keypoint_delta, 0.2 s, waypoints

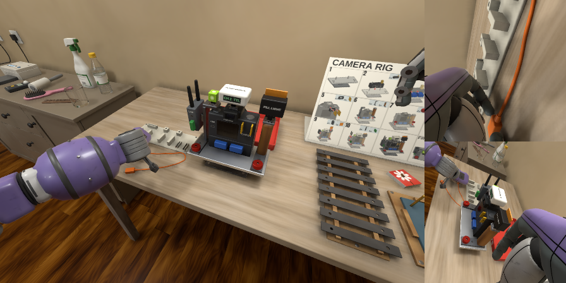R 279 109 204, 0 100 1, -64 -1 77, 22, tips 15 21 124, 15 72 125, 6 43 74, -10 40 66. L -284 436 473, -65 73 22, -25 7 -97, 14, tips 16 -27 106, 18 -67 108, 6 -43 74, -10 -40 66. Base. Head 0 40. Camera 438, 0 64 77, 100 0 0

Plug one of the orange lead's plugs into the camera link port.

R501500500502499497496499504t500500500i500500500m500500499r500500500 L500499500502500507498501493t501495500i500505500m500500500r500500500 B500500500
